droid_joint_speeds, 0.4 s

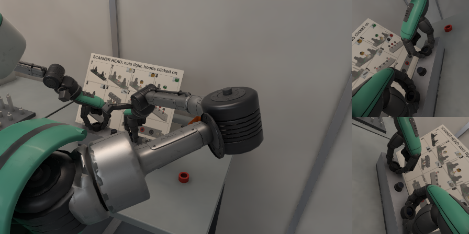R joints 117 46 -118 111 81 -37 24, 509 -71 92, 2 -1 -100, 70 72 1, 24, tips 13 27 124, 24 67 125, 5 65 124, -10 43 56, -22 42 51. L joints 121 46 -121 111 84 -35 24, 508 73 94, 1 -1 -100, -71 71 -2, 24, tips 14 -25 124, 24 -64 125, 6 -65 124, -10 -43 56, -22 -41 51. Torso joints 224. Base. Camera -133 -456 598, 82 30 -50, 37 -93 5

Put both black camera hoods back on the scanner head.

[0.04, 0.03, 0.03, 0.03, 0.05, -0.05, -0.03, 0.90, 0.000, 0.000, 0.000, 0.000, 0.000, 0.000, 0.000, 0.000, 0.000, 0.000, 0.000, 0.000, 0.000, 0.000, 0.000, 0.04, 0.02, 0.03, 0.02, 0.05, -0.04, -0.03, 0.90, 0.000, 0.000, 0.000, 0.000, 0.000, 0.000, 0.000, 0.000, 0.000, 0.000, 0.000, 0.000, 0.000, 0.000, 0.000, -0.001, 0.000, 0.000, 0.000]
